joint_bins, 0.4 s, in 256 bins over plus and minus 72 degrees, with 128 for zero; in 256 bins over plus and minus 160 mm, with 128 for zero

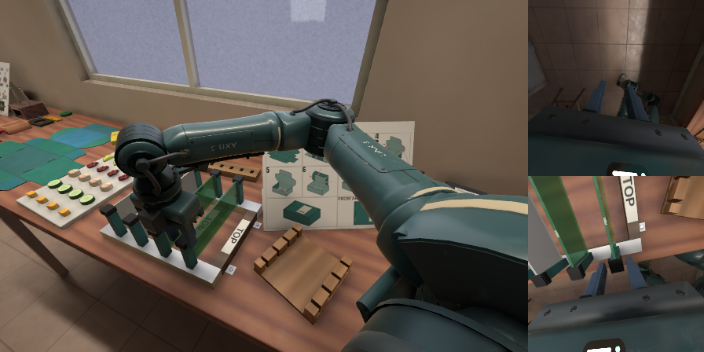R joints 90 30 -87 107 -92 96 137, 422 -89 128, 4 -6 -100, -87 -50 0, 35. L joints 103 87 -83 115 -81 108 -134, 342 417 217, 0 0 -100, 30 -95 0, 35. Torso joints 394. Base. Camera 99 -52 488, 65 -48 -59, -60 -80 0

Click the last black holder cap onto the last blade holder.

140 127 134 125 141 136 127 80 128 128 128 128 128 128 128 80 129 128 128 128
